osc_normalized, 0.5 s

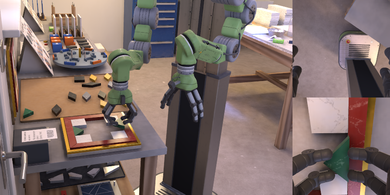R 441 -3 45, 0 0 -100, -85 52 0, 19, tips 18 -19 130, 18 17 130, -18 16 130, -18 -18 131. L 330 206 137, 0 0 -100, 0 -100 0, 126, tips 18 74 147, 18 -74 147, -18 -74 147, -18 74 147. Base. Camera 1304 841 682, -71 -59 -40, -65 76 5

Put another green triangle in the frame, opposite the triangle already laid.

[-0.003, -0.009, -0.023, 0.000, 0.000, 0.000, 0.93, 0.000, 0.000, 0.000, 0.000, 0.000, 0.000, 0.000, 0.000, 0.000, 0.000, 0.000, 0.000, 0.000, 0.000, 0.000, 0.000, 0.000, 0.000, -1.00, 0.000, 0.000, 0.000, 0.000, 0.000, 0.000, 0.000, 0.000, 0.000, 0.000, 0.000, 0.000, 0.000, 0.000, 0.000]
